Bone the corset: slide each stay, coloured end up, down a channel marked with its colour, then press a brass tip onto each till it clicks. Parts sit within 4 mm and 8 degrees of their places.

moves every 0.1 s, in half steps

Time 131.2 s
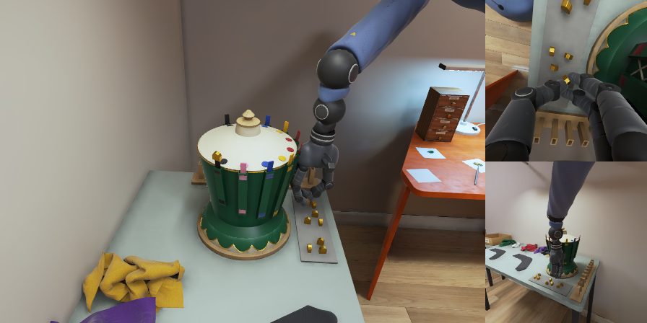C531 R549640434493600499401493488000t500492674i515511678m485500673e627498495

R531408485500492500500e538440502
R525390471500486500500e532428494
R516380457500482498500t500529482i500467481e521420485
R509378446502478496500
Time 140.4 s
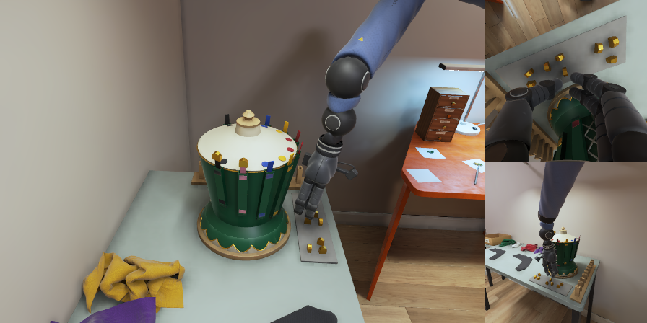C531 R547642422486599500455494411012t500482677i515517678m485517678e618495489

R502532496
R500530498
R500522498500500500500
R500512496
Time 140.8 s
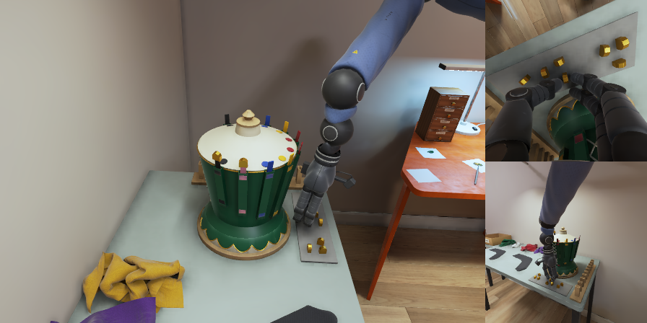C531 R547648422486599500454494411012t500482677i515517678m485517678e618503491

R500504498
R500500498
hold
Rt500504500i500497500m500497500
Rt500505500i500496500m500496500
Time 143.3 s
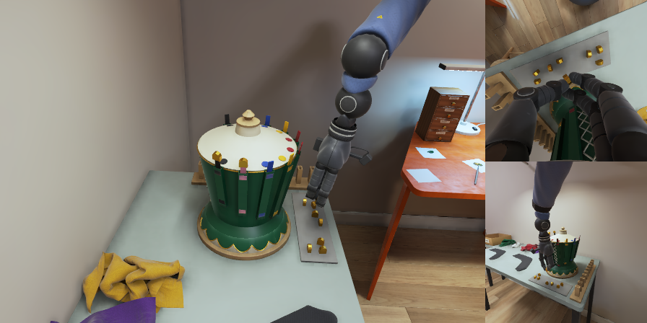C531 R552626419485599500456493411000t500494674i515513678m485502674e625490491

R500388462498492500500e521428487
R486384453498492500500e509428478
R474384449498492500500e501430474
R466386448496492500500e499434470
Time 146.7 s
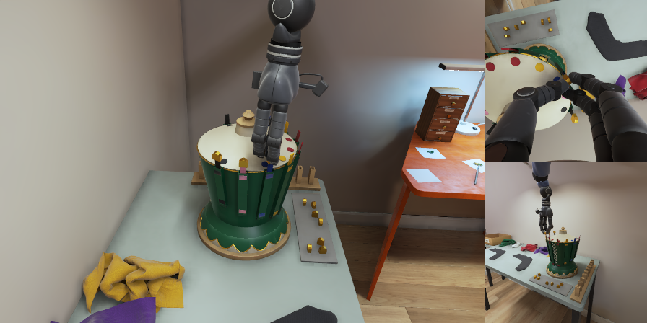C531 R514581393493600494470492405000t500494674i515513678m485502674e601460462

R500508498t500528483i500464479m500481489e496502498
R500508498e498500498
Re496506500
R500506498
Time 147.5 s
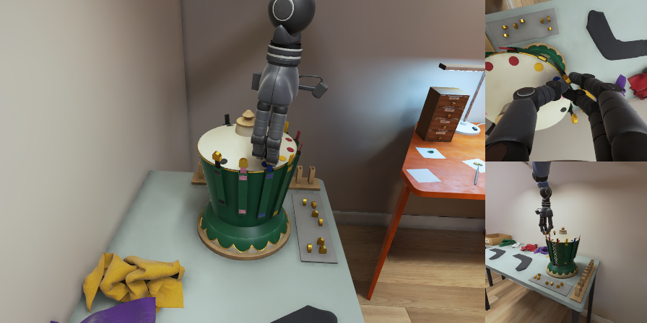C531 R514582393492599494470492405000t500494674i515513677m485502674e601460462

R502516500
R500518500502500502500
R500518500t500532478i500469485
hold
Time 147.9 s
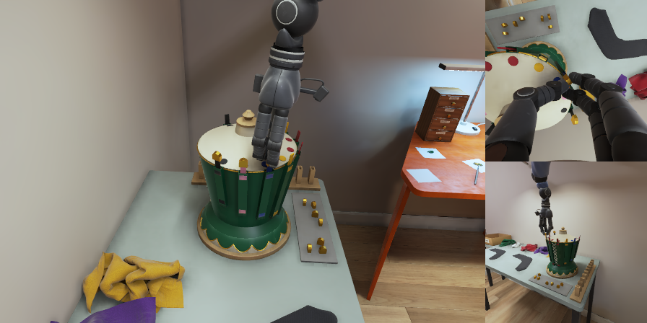C531 R514583393490599495471492405000t500494674i515513678m485502674e601460462

hold
hold
R502502498500502510500t500530480i500467483
R502498496499502516500t500523486i500475488m500485492
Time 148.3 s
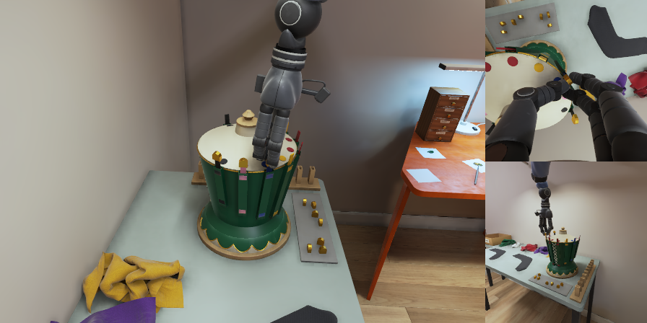C531 R514583393488599495471491405000t500495674i515514678m485502674e603461463

R502498496502486510500t500508496i500491497m500495498
R498498496502470500500t500499500i500501500m500501500
R496498494502470498500t500498500i500502500m500502500
R498494494502482498500t500498500i500503500m500503500
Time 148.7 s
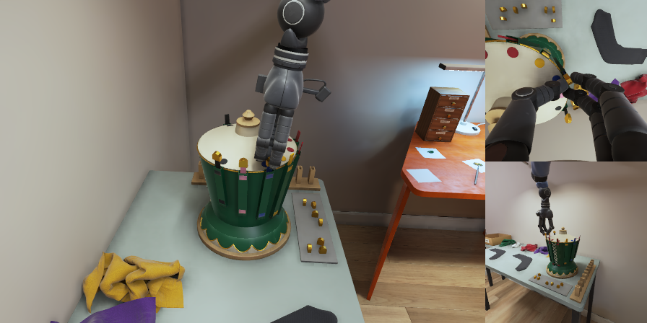C531 R514583393486599493487491401000t500492674i515517679m485504674e604461465

R502480492t500497500i500503500m500504500e504486494
R504464492t500493501i500503499m500509502e510478494
R514452491t500492502m500510503e520474499
R524450491500498500500t500493502i500499500m500508503e526474503
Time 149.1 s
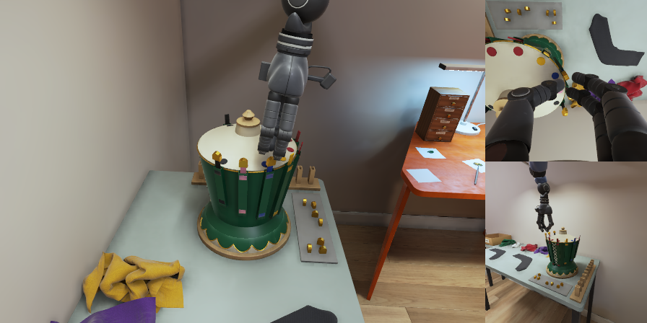C531 R516575391486599493488491401008t500485676i515520678m485513677e606456463

R548466498502492500500i500498500m500505502
R572486507504484498500m500503501
R589520518504474496500
R593546526506464496500t500499500i500499500e544510538
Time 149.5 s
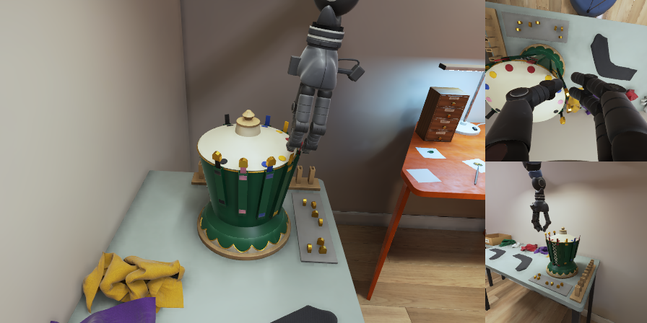C531 R531575394488599494503494400012t500483676i515518678m485516678e615453468

R590568534508458496500e536520538
R582580536508456494500m500501500e526528535
R570592537508456494500e512542535
R558598541508454494500e504548532
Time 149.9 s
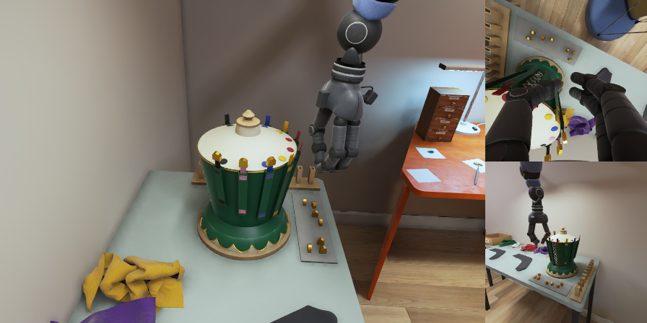C531 R547593403492600496534499406012t500482676i515517678m485517678e621458475

R546604542506454494500e495556530
R536608544506456494500e487560525
R524610543506456494500e479564521
R516610541506456494500e473568517
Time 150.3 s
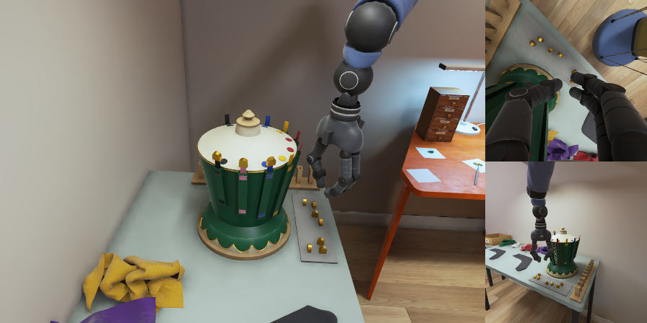C531 R554617412498600498563500422012t500482676i515517678m485517678e618470480

R512602535504466496500e477564515
R509590528502476498500
R507576518502486498500
R503562512502492500500e493564520
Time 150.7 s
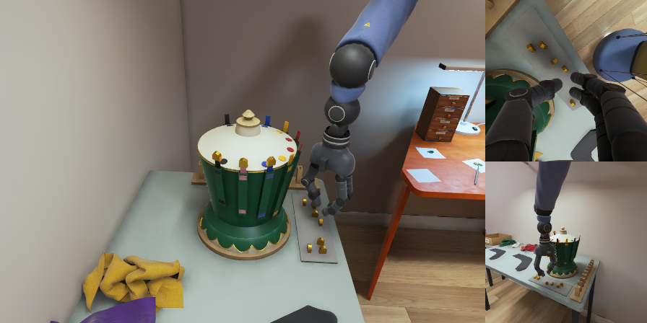C531 R556633418500600499574499433012t500482676i515517678m485517678e614482483

R502542502e501564522
R502526500e507552520
R500510498e504532510
hold
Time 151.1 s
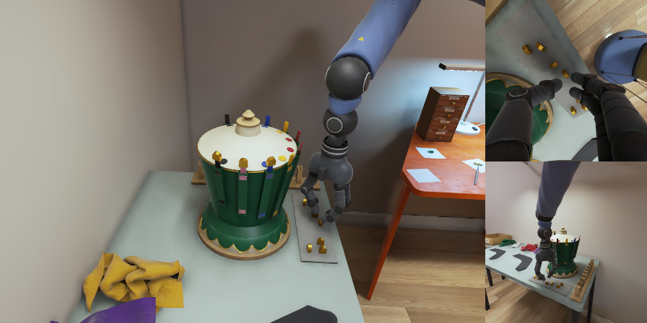C531 R556640419500600500575500434012t500482676i515517678m485517678e614492486

R500498496
hold
hold
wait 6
R500510498
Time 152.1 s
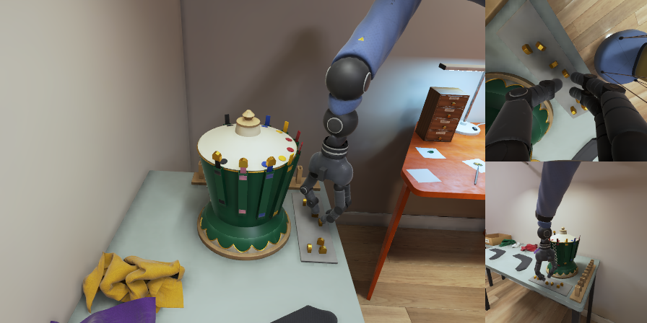C531 R556641419500600500575500434012t500482676i515517678m485517678e614492486

R502522498
R502530498
R500528498502498500500
R500520498
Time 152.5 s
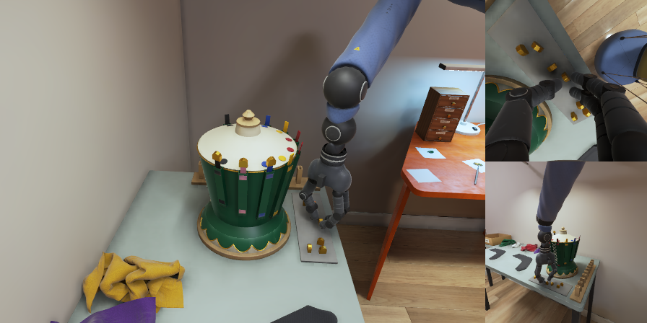C531 R556646419500600500575500434012t500482676i515517678m485517678e612497486

R500512498500500500500e504530508
R500504498e511526513
hold
hold
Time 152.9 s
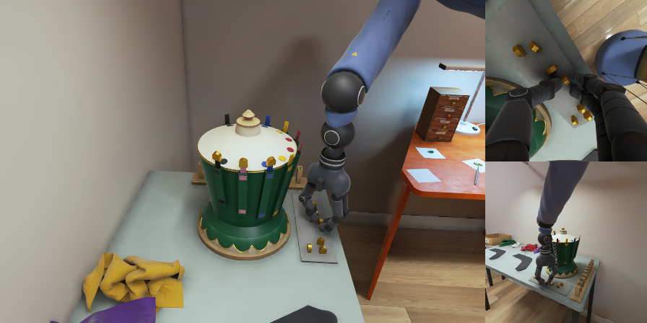C531 R556648419500600500575500434012t500482676i515517678m485517678e613501487

Rt500504500i500496500m500496500
Ri500495500m500495500
Rt500504500i500495500
Rt500504500i500495500m500495500
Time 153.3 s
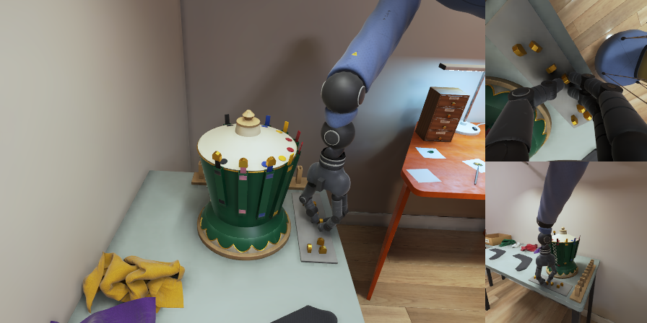C531 R556648419500600500575500434005t500486676i515513678m485513678e612501487

Rt500504500i500495500m500495500
Rt500499500i500499500m500495500
Rt500506497i500494497m500496498
Rt500521490i500483492m500486493
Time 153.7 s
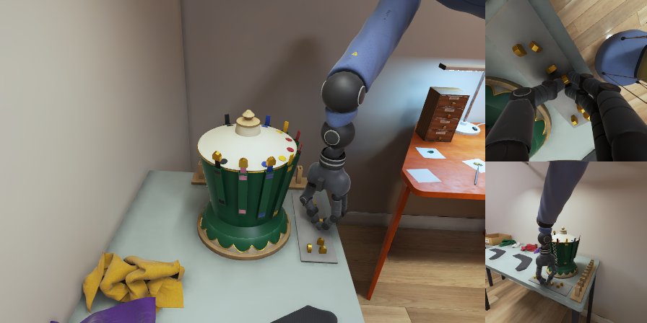C531 R556648419500600500575500434001t500486677i515512679m485508678e613501487

Rt500533481i500473486m500477487
Rt500534478i500469483m500477487
Rt500532479i500467482
Rt500531480
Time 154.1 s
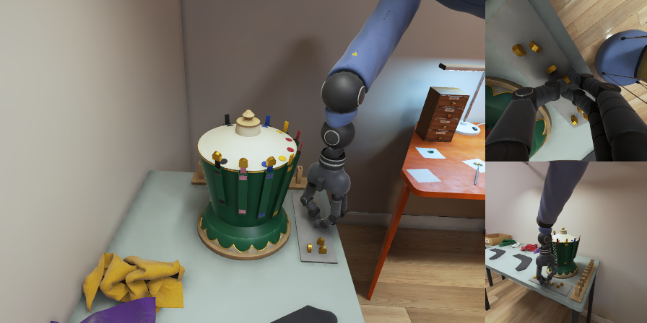C531 R556648419500600500575500434000t500493674i515512678m485500674e613501487

hold
hold
R500480498
R500458496
R498428494500502500500
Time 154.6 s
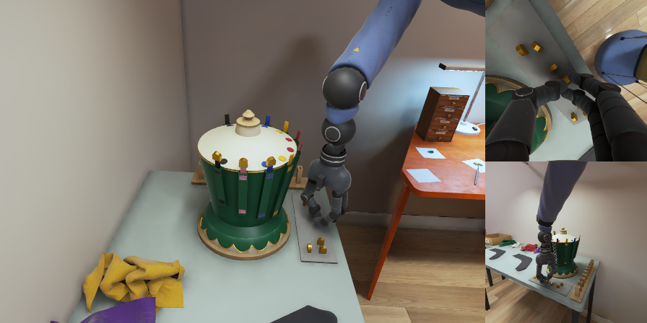C531 R556645419500600500575500434000t500493674i515512678m485500674e614498487

R496406492500506500500e520440495
R493388486500516500500e522424491
R487376477500526500500
R483374469500534498500t500530481i500466481
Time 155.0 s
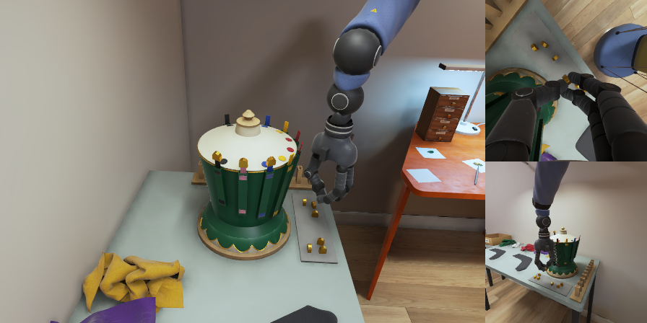C531 R555623417499600500568501427000t500493674i515512678m485500674e618483486

R478374465500538498500e511428479
R472376463498540500500e507430472
R466376462498540500500e505432470
R458380462498540500500e498440468
